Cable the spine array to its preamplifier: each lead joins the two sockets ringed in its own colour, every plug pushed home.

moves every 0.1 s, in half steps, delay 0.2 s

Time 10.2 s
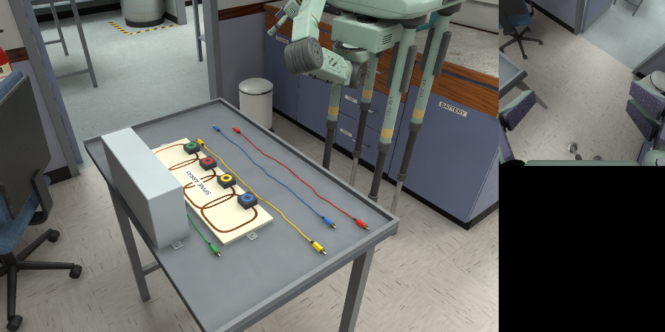C536 R521612632438571534534485593120e537605531

hold
B502502500
B508507501
B517514502
B525522503
B532528504
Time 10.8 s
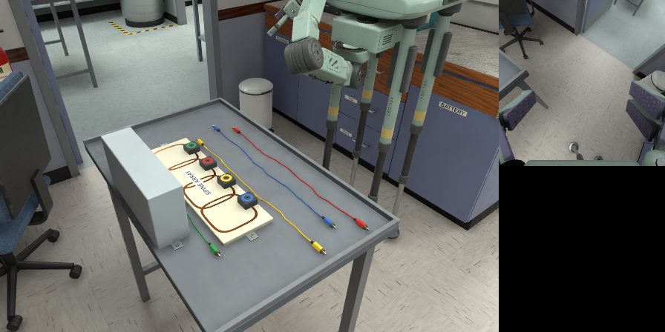C536 R521612630438571534534485593120e537605530

B538533505
B543537505
B546540505
B548542506
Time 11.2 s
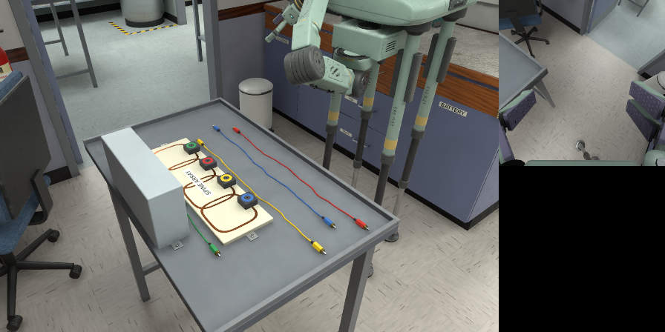C536 R517612609438571533532485593120e535605512

B548541506
B546540506
B543537505
B539535505
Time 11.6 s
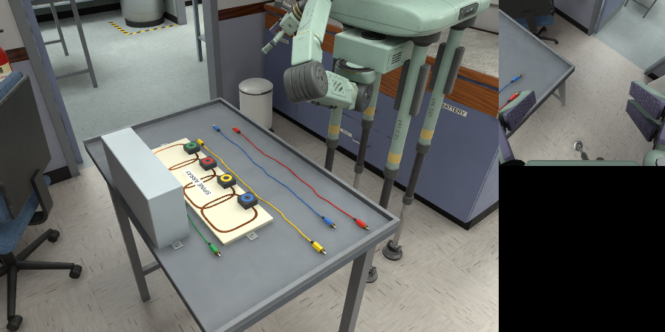C536 R514612584437571532531485594120e533605485

B533529504
B526523503
B519516502
B511509502
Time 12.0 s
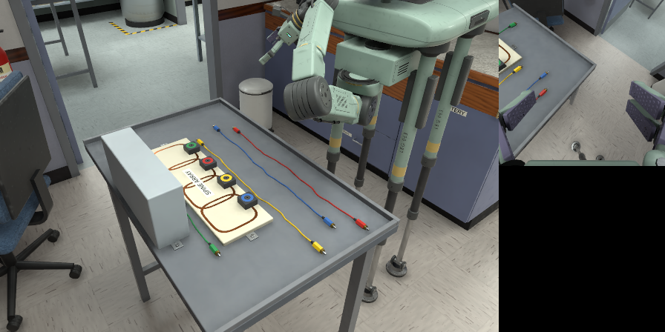C536 R511612559437571531530485594120e531605461

hold
hold
hold
hold
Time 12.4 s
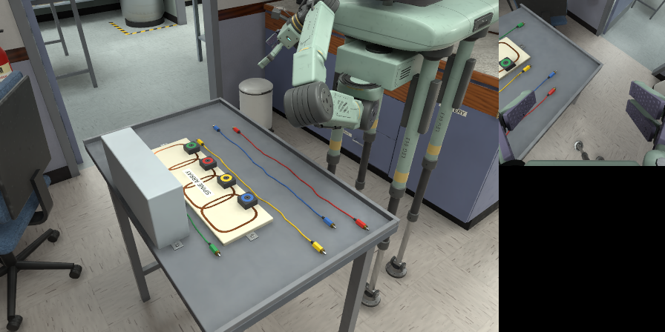C536 R510612553437571531529485594120e531605454

hold
R491510478495498494460
R483520454486494488460
R473530428481492482460
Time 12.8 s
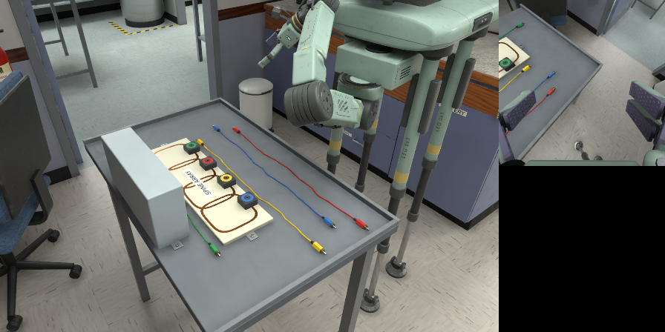C536 R510612553437571531529485595120e531605454

R468536413477492478460e546518461
R467538403476494476460e572506454
R468534399476494479460e580498457
R469532396477494480461e581494465
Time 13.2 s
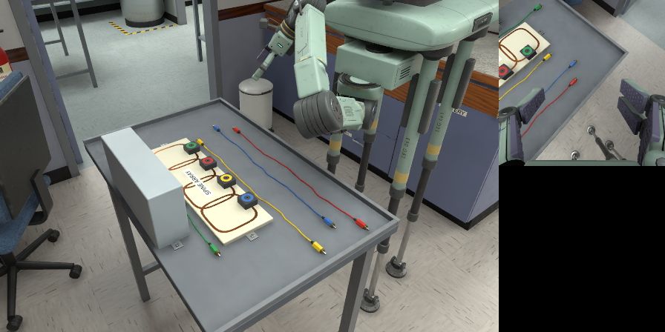C536 R504619537447583517523495597097e536610448

R470532395478496482500e569500472
R472530394481498482500e572496478
R472528394482500484500e562500482
R474524397482502486500e562494488
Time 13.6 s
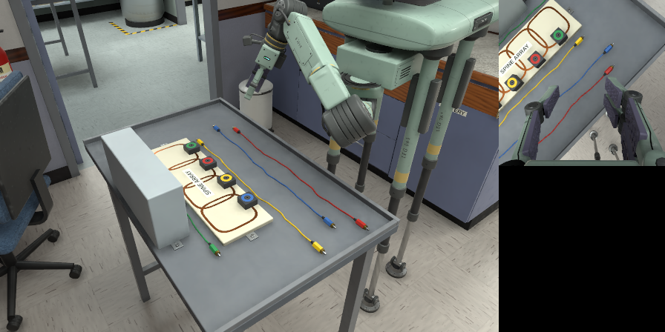C536 R497626515459591502521508598061e552610440

R476524395482506489500e552502489
R477522394483508491500e550504490
R477522391485510489500e550500493
R479520393485510492500
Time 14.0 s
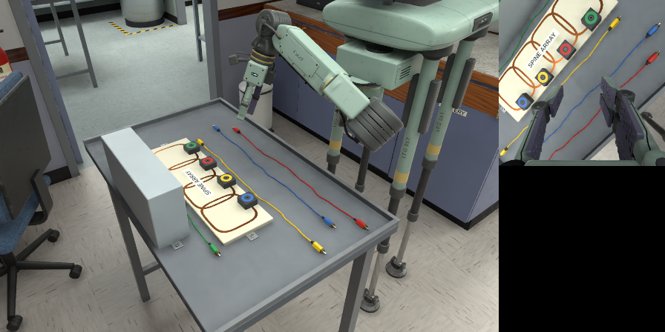C536 R492631493469595492525517595054e565610437

R479520390486512494500
R480520391488516495500e540508494
R481520393487518498500e543502497
R484518393486520499500
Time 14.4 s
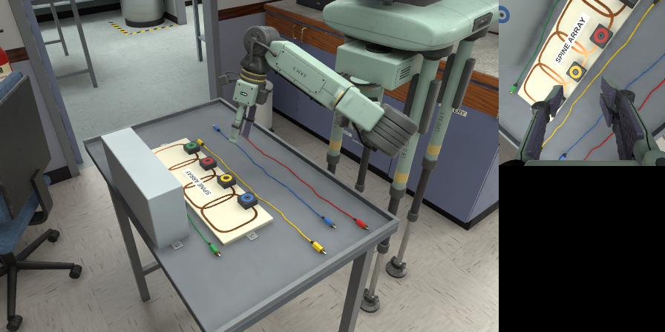C536 R488636470474596486534523591054e573613435

R484522393487524498500
R483526391486526496500
R483528391486526496500
R483532397486528496500
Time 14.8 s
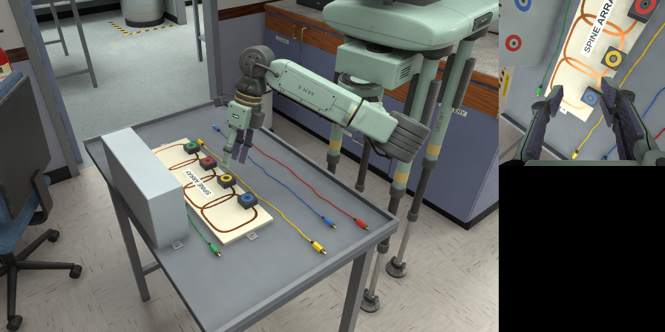C536 R485640450474595482547528584054e580616433

R481538401485528495500
R481544404483530493500
R479544414483528493500
R482538433486522494500
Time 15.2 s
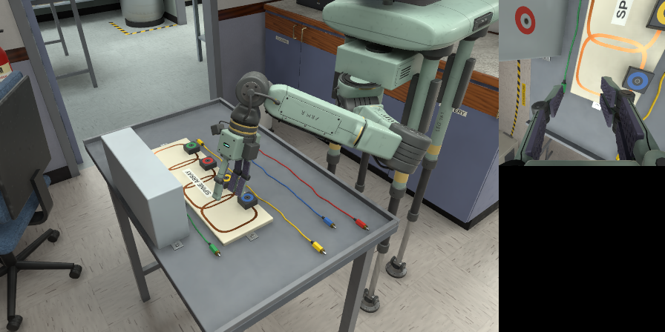C536 R482648425474594478565534568054e582623432

R485530454489516494500
R491514478493510498500
hold
R499498501
